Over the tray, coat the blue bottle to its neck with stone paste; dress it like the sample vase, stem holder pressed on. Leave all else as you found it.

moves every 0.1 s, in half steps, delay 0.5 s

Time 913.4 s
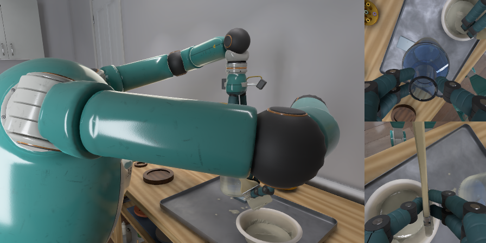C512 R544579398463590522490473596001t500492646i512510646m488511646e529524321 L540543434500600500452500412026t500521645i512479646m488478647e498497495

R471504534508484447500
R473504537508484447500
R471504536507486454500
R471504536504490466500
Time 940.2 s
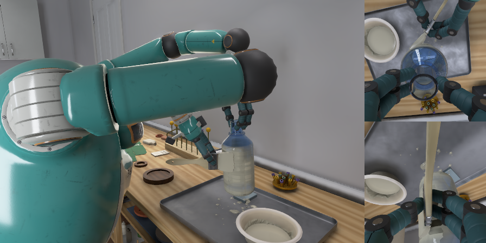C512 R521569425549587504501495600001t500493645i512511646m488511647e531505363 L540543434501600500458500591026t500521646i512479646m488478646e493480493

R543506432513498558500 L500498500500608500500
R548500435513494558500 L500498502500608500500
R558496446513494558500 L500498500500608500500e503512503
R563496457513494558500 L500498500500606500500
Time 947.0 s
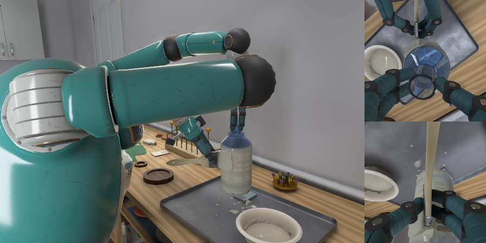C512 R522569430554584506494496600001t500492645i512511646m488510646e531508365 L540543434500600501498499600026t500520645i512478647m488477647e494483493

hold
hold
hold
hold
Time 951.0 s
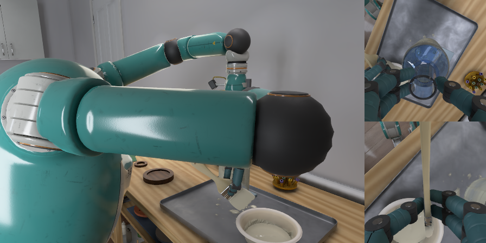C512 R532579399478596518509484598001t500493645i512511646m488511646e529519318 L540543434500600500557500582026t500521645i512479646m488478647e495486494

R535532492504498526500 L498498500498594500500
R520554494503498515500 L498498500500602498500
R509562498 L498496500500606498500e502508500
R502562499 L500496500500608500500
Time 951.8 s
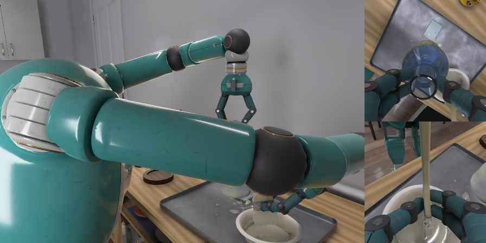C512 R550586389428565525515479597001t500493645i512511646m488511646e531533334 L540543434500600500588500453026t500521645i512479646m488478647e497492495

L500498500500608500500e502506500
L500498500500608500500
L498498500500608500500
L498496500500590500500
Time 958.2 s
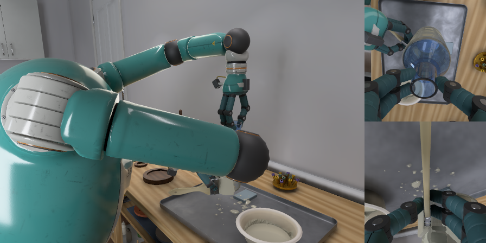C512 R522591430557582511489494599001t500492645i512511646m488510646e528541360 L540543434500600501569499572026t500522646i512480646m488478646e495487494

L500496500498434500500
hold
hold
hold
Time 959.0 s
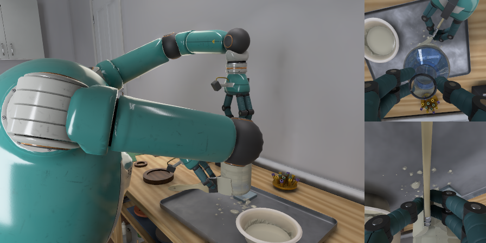C512 R522591433558582504501494600001t500492645i512511646m488510646e527536367 L540543434500600500458500591026t500521645i512479647m488478646e493481493

hold
hold
R502500474503500507500e513478470
R502498449509502514500e524472434
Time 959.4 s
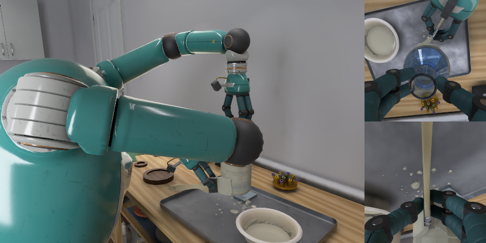C512 R522591433558582504501494600001t500492645i512511646m488510646e527536367 L540543434500600500459500591026t500521645i512479647m488478646e493481493

R504496449520506529500e520488406
R504496464526512545500i500474486m500478490 L498498500500506502500
R508492473529514554500 L498496500500544500500
R511490472526512555500 L500498500500584500500
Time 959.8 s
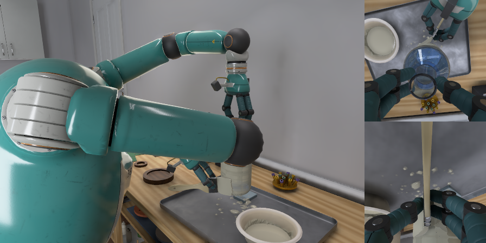C512 R521591432557582505501494600001t500492645i512511646m488511646e527536367 L540543434500600500459500591026t500521645i512479647m488478646e493481493

R522480460521510558500 L500498500500604500500
R535470449517504561500 L500498500500606500500
R546462437513498560500 L500496500500608500500
R553460430508492561500 L500498502500608500500
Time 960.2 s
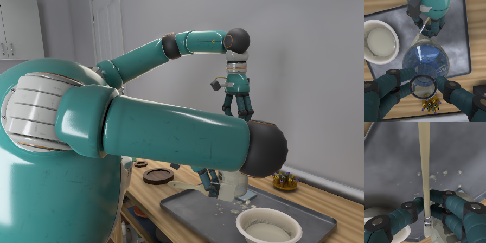C512 R522590423535592515510480597001t500492645i512511646m488511646e531534349 L540543434500600500464500593026t500521645i512479646m488478646e493481493

R562464426508484561500 L500498502500608500500
R568474430511478560500 L500498500500606500500e504510501
R564488439511476550500 L500496500500594500500
R557498450509474541500 L500496500500582500500
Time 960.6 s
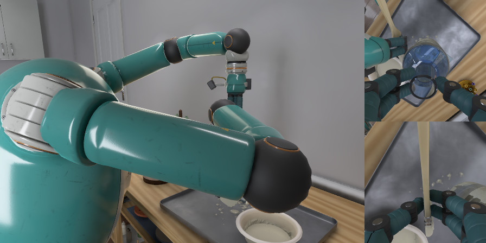C512 R527585414495596528526475593001t500492645i512511646m488511646e529535326 L540543434500600500537500593026t500521645i512479646m488478646e494485494

R551506456509476533500e517492561 L498496500500582498500
R540530468506482526500e514494563 L500498500500592498500
R527550480503490515500e507510557 L500496500500602500500
R511566490501494506500e499526541 L500500500500606500500
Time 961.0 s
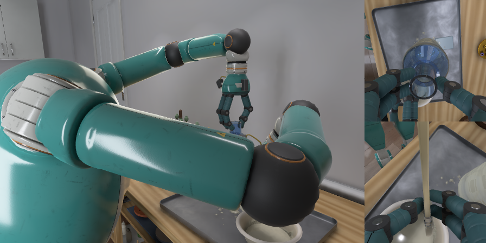C512 R540578399452582531526480595001t500492645i512511646m488511646e527535318 L540543434499600500592501539026t500521645i512479646m488478646e496488495

R503564497e496524528 L499494498500608500500
R498558500498500500500e495524521 L498498500500608500500t500470486m500525490
R500544500e496518516 L500498500500608500500
R500526500 L500498500500608500500
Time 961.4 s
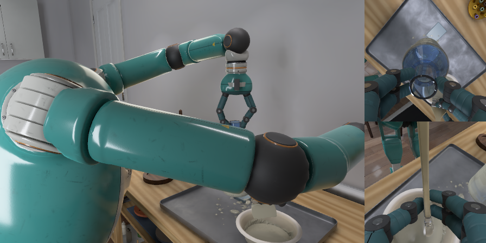C512 R549582390430567527516479596001t500492645i512511646m488511646e530535330 L540543434500600500597500475026t500521645i512479646m488478646e496490495

L500496500500608500500
L500496502500608500500
L500498500498606500500
L500498500500608500500
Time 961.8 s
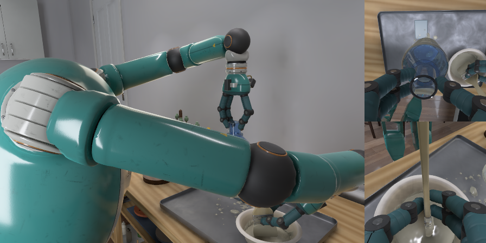C512 R550595389429565525515479597001t500492645i512511646m488511646e529540337 L540543434500600500549500413026t500521646i512479646m488478646e497493495

L500496500500594500500
L500496500500556500500e500498502
hold
hold
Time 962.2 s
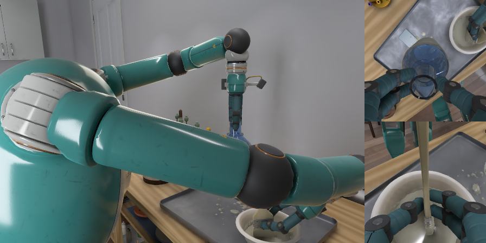C512 R550596389429565525515479597001t500493645i512511646m488511646e529541338 L540543434500600500472500404026t500521646i512479646m488478646e498496495

hold
Rm500477488
hold
hold
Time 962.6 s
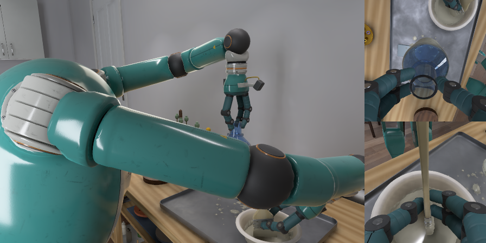C512 R550596389429565525515479597001t500493645i512511646m488511646e529541338 L540543434500600500426500432026t500521646i512479646m488478646e498498495

hold
hold
hold
hold
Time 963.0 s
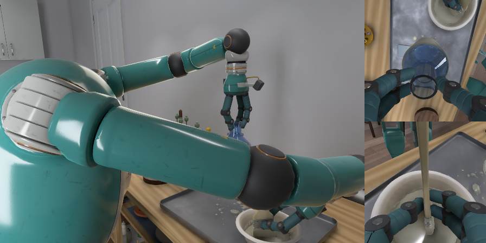C512 R550596389429565525515479597001t500493645i512511646m488511646e529541338 L540543434500600500426500432026t500521646i512479646m488478646e498498495

R500476502 L500496500500538500500
R500448502 L500496500500576500500
R498420501501500494500 L499496498500590500500
R493410504501498488500 L498498500500590500500
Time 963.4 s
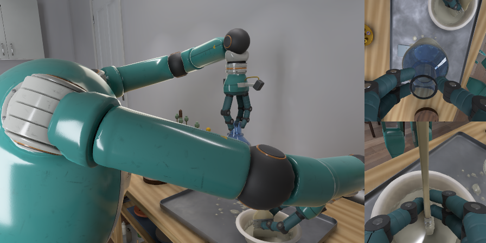C512 R550596389429565525515479597001t500492645i512511646m488511646e529541338 L540543434500600500427500432026t500521646i512479646m488478646e498498495

R484430517502490472500e500456455 L498498500500590500500
R474462531507484454500e497462452 L500498500500590500500
R471482536506482446500 L500498500500590500500
R471488534507482444500 L500498500500590500500
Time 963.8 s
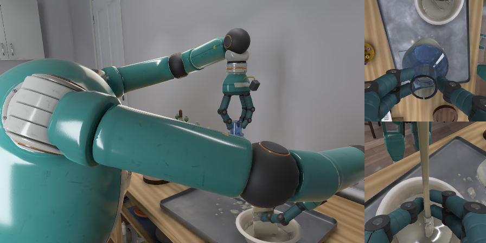C512 R550589389429566525515479597001t500492645i512511646m488511646e530539336 L540543434500600500408500462026t500521646i512479646m488478646e498499495

R469490534508482447500 L500498500500590500500
R469492536508482447500 L500496500500584500500
R469492536507482444500 L500498500500552500500
R469492534507482444500
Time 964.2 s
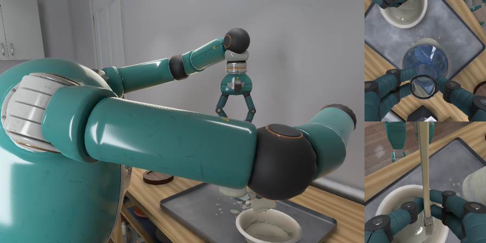C512 R547577394446581522501474597001t500492645i512511646m488511646e530531326 L540543434500600500404500528026t500521646i512479646m488478646e499500495

R469494534509482445500
R469494534507482444500 L498496500500500500500
R469494534506482446500
R471494534506484448500
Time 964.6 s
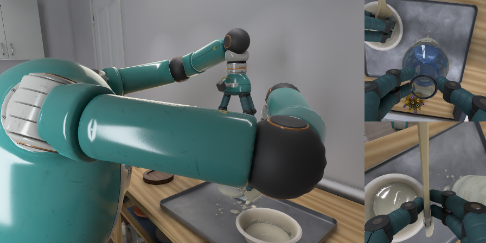C512 R541575402480596522477474594001t500492645i512511646m488511646e529527319 L540543434500600500438500578026t500521646i512479646m488478646e499502495

R471496536506486456500
R472496539504490466500
R473498537501494480500
R475498535500500490500 L500498500500492500500
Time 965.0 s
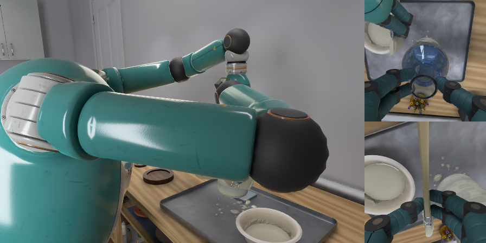C512 R536574409517595527455483588001t500492645i512511646m488511646e529524319 L540543434500600500440500580026t500521646i512479646m488478646e499503495

R479498528501510496500 L500498500500456500500
R483500521500522500500 L500498498500416500500
R486500517500526500500 L500496498498394500500e493472503
R488500518500526500500 L500496498498390500500e491462504
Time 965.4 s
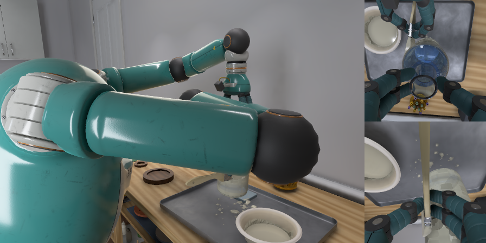C512 R530573417541585533444495582001t500492645i512511646m488511646e531526327 L540543434500600500440500580026t500521646i512479646m488478646e499503495

R488500518500526500500e501500558 L498496500498390500500
R487500520500528500500e500486560 L498498500498390500500
R489498520500528500500e499472557 L500496500500390500500
R489498520500526500500e496466554 L500496500500390500500
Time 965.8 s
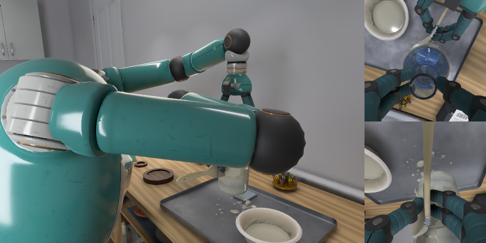C512 R526573423547584528453497588001t500492645i512511646m488510646e532528338 L540543434500600501413499549026t500521646i512479646m488478646e499502495

R492502519500526500500e496468554 L500498498498390500500
R494500519500526500500e494468552 L499496498498390500500
R493500521500526500500e490468551 L499498498498388500500
R495496521500524500500e487466546 L499496498498396500500t500468484i500523490m500524491
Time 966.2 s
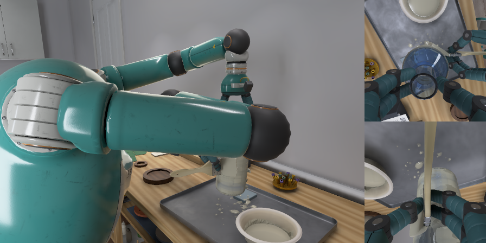C512 R524572426552584518472496596001t500492645i512511646m488510646e532528351 L540543434500600500405500470026t500522646i512479646m488478646e498496495

R497498514500514500500e492480527 L498498500500436502500
Re498494510 L500500500500476502500
R500502500500500502500 L500498498
hold
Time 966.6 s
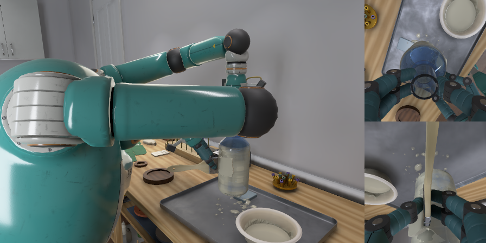C512 R522573430554584508491496600001t500492645i512511646m488510646e531521362 L540543434500600501456501410026t500522646i512480646m488479645e497494495

R500498500
hold
hold
hold
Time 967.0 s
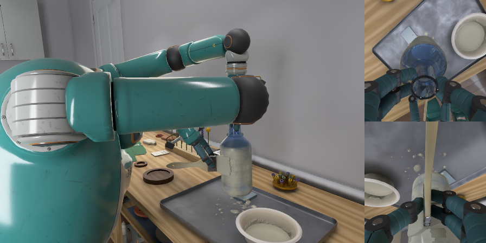C512 R521573432555584503501497600001t500492645i512511646m488510646e529516369 L540543434500600501494501400026t500522646i512480645m488478646e497492495

hold
hold
hold
hold
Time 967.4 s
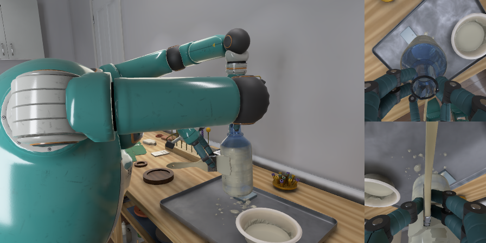C512 R521572432554584502501497600001t500492645i512511646m488510646e530516369 L540543434500600501494501400026t500522646i512480645m488478646e497492495

hold
hold
hold
hold
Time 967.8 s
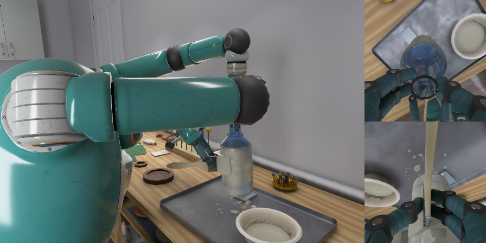C512 R521572432554584502501497600001t500492645i512511646m488510646e530516369 L540543434500600501494501400026t500522646i512480645m488478646e497492495

Rt500529482i500474486m500479490
hold
hold
hold
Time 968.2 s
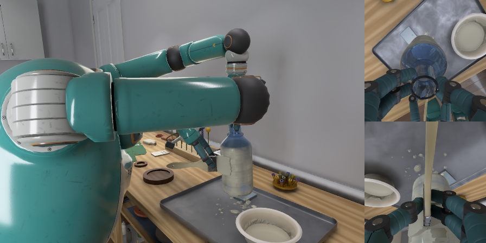C512 R521573432554584502501497600001t500492645i512511646m488510646e530516369 L540543434500600501494501400026t500522646i512480645m488478646e497492495

hold
hold
hold
hold
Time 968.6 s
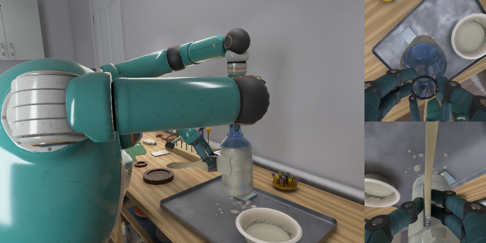C512 R521573432554584502501497600001t500492645i512511646m488510646e530516369 L540543434500600501494501400026t500522646i512480645m488478646e497492495

hold
hold
hold
hold
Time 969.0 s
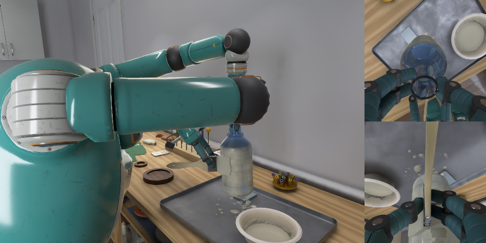C512 R521573432554584502501497600001t500492645i512511646m488510646e530516369 L540543434500600501494501400026t500522646i512480645m488478646e497492495

hold
hold
Li500522491
hold
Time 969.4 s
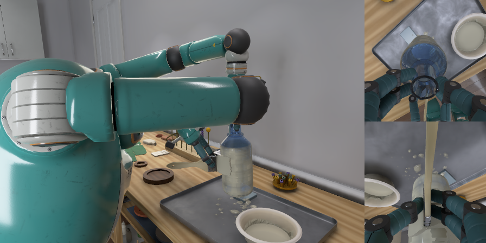C512 R521573432554584502501497600001t500492645i512511646m488510646e530516369 L540543434500600501494501400026t500522646i512480645m488478646e497492495

hold
hold
R502502474503500503500e509478471
R504502449506498510500e515458438
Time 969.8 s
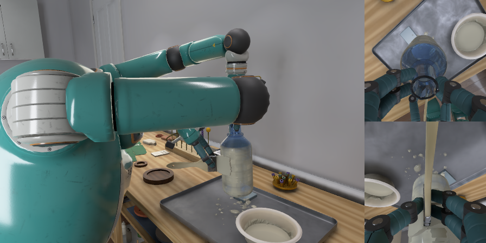C512 R521573432554584502501497600001t500492645i512511646m488510646e530516369 L540543434500600501494501400026t500522646i512480645m488478646e497492495

R507498450514498528500e518472404
R508496465520498548500 L500496498500508500500
R513498472522498556500 L500500500500544500500
R519496472524496557500 L500496500498584500500
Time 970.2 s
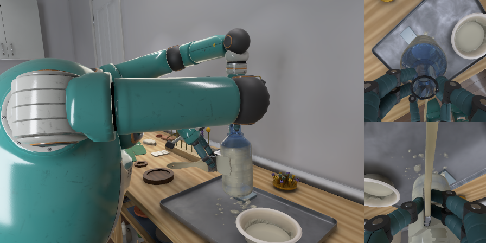C512 R521573432554584503501496600001t500492645i512511646m488510646e530516369 L540543434500600501494501400026t500522646i512480645m488478646e497492495

R528500461521496558500 L500496502500606500500
R537506447517496559500 L500496500500610500500e502508500
R546514433511494558500 L500496500500608500500
R555520421507494559500 L500498500500608500500
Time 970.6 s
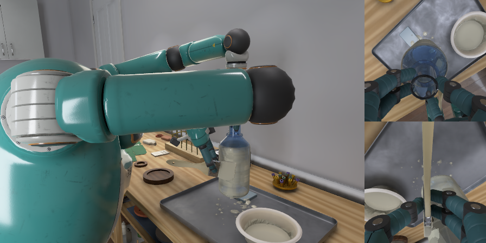C512 R522573423532594513502486599001t500492645i512511646m488511646e533512351 L540543434500600500488500401026t500522646i512480646m488478646e497492495

R561522416507492559500 L500498500500610500500
R562520420506492555500 L500496500500606500500
R558514436503490550500e505520522 L500496500500596500500
R556508455500490543500e514508553 L500496500500584500500e500502500
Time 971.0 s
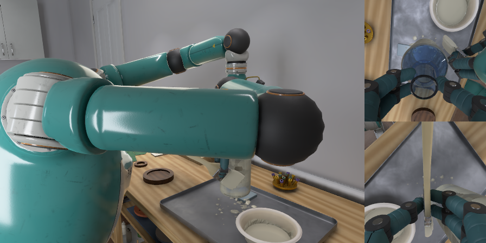C512 R528573414490596527509474596001t500492645i512511646m488511646e531519326 L540543434500600500423500437026t500522646i512480646m488478646e497494495

R550512469500492537500e517512570 L498498501500584500500
R538530478500494527500 L498496500500594500500
R524552487498496518500 L498500500500590500500
R512562494498498508500 L500498500500554500500
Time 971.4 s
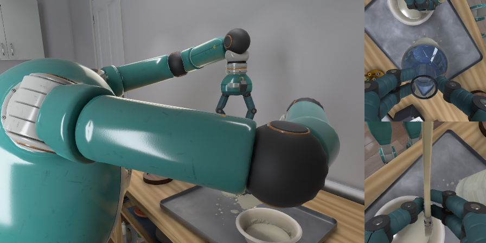C512 R540577396451582529515475596001t500492645i512511646m488511646e528528317 L540543434500600500400500510026t500522646i512480646m488478646e498497495

R502562499
R500556500 L500496500
R500544500
R500524500
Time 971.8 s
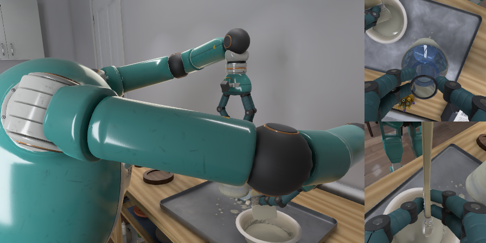C512 R549582390431567527516478596001t500492645i512511646m488511646e530531329 L540543434500600500428500569026t500522646i512480646m488478646e498499495

hold
hold
hold
hold
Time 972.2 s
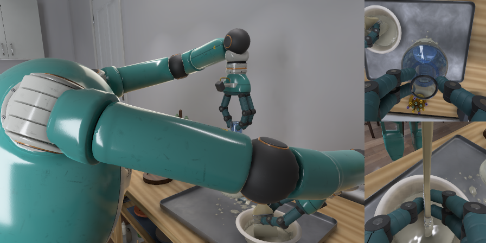C512 R550594389429565526516479596001t500492645i512511646m488511646e530538336 L540543434500600500439500579026t500522646i512480646m488478646e499500495

hold
hold
hold
hold
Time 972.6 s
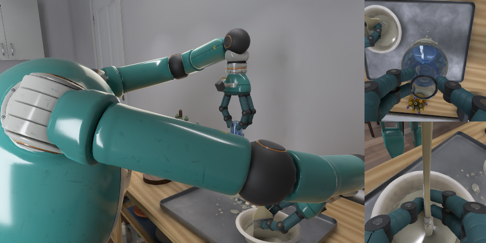C512 R550596389429566526516479596001t500492645i512511646m488511646e529539338 L540543434500600500439500579026t500522646i512480646m488478646e499499495

hold
hold
hold
Rm500477488
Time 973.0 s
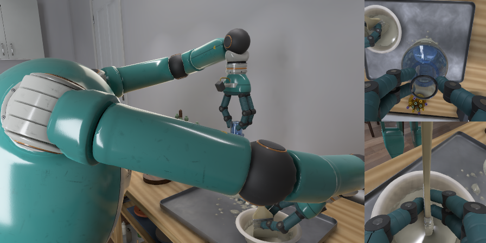C512 R550596389429566526516479596001t500492645i512511646m488511646e529539338 L540543434500600500439500579026t500522646i512480646m488478646e499500495

R500496500
R500472500
R498442500500498498500
R496414501499496494500e508448467
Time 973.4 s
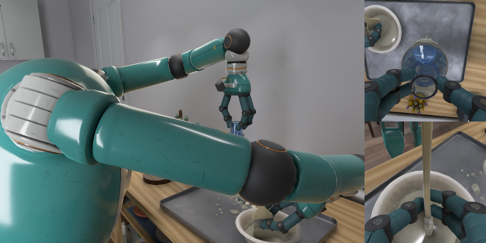C512 R550596389429566526516479596001t500492645i512511646m488511646e529539338 L540543434500600500439500579026t500522646i512480646m488478646e499500495

R489404502495492485500 Lt500468483i500522491m500523491
R480420506493482468500
R472448508490472455500
R467462509490470446500
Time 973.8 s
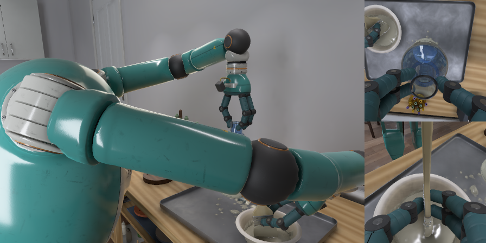C512 R550592389429566526516479597001t500492645i512511646m488511646e530539337 L540543434500600500439500579026t500522646i512480646m488478646e499500495

R465466508490470444500
R463468508490470446500
R463470508490468446500
R465470510490468446500
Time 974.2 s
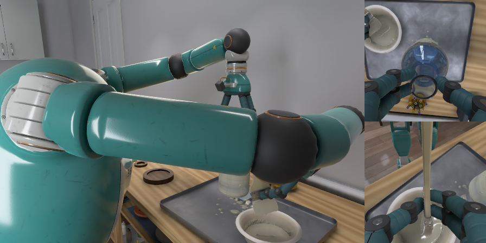C512 R547575390440578516502481598001t500492645i512511646m488511646e531527328 L540543434500600500439500579026t500521645i512480646m488478646e498499495

R465470510490470446500
R468470513490470446500e502454519
R473472520490468446500
R480474534490468446500
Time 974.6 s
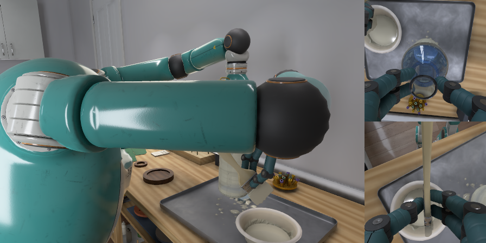C512 R541568391475597500474494596001t500492645i512511646m488511646e530516322 L540543434500600500439500579026t500521645i512479646m488478646e498499495

R489476549490470446500e507456578
R499476566490470444500e500442597
R505478575490470446500e492434607
R503484575492474457500e485446601
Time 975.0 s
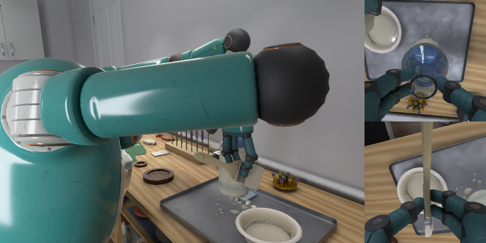C512 R535562394516598491454515588001t500492645i512511646m488511646e530506324 L540543434500600500439500579026t500521645i512479646m488478646e499500495

R499492566492482472500e479456590
R490500553494494492500e482474570
R482512541495502511500e491498549 L500498500500494500500
R484510525497506514500 L500498500500456500500
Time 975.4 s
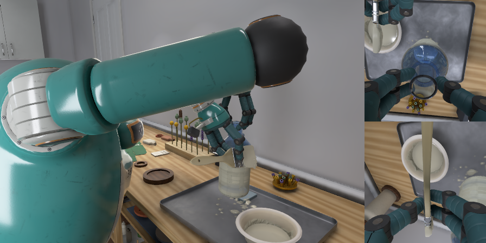C512 R535556406556582493447542574001t500492645i512511646m488511646e531497340 L540543434500600500439500579026t500521645i512479646m488478646e499500495

R489504510499510506500 L500498498500416500500
R493498504500510500500e492494519 L500492498500396500500e494482501
R493500504500510500500e490488518 L499496498498392500500e493482503
R493502504500510500500e489484520 L499496498499392498500
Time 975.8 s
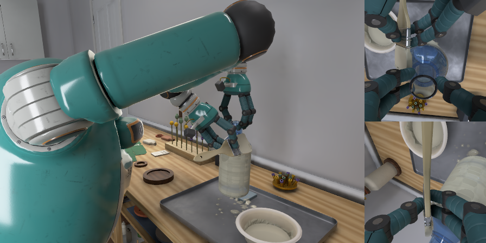C512 R534555419569573495447554565001t500492645i512511646m488511646e527487359 L540543434500600500438500579026t500521645i512479646m488478646e499499495

R493504504500510500500e491490521 L500500500500392500500
R495500505500510500500e492494517 L500496500500392500500
R495496505500510500500e492496515 L500492498500392500500
R492500506500510502500e492494517 L499496498498392500500
